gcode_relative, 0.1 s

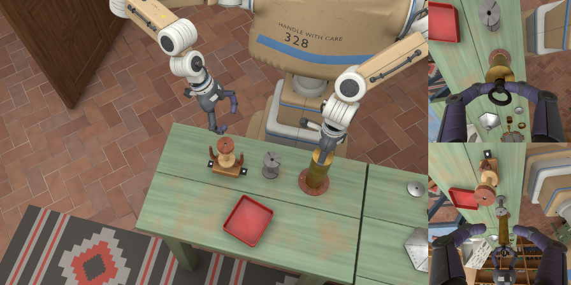R 347 -199 251, 8 47 -88, -99 17 0, 43, tips 0 -30 130, 0 29 131. L 364 77 204, 0 0 -100, -99 15 0, 12, tips 0 15 130, 0 -13 130. Base. Camera 936 -16 1292, -43 -18 -88, -27 96 -6

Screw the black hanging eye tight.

T1 G91 G1 X0.0 Y0.0 Z0.0 A0.0 B0.0 C0.0 S42.8
T2 G91 G1 X0.0 Y0.0 Z0.0 A-0.2 B0.1 C1.9 S0.0
T2 M100 (thumb) 0.0 7.0 4.0
T2 M100 (index) 0.0 -10.5 6.5
